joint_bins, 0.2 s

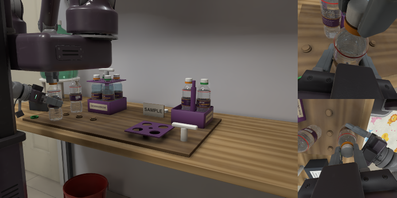R joints -64 44 24 71 -2 42 138, 288 238 193, 0 -1 -100, -96 -28 0, 29. L joints 75 53 73 88 -78 -69 -37, 294 235 91, 86 -28 -42, -30 -95 1, 60. Torso joints 810. Base. Camera -407 -617 315, 86 47 -20, 48 -88 0

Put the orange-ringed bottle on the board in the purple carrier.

128 128 128 128 129 129 129 56 127 128 130 128 132 125 127 216 128 128 128 128
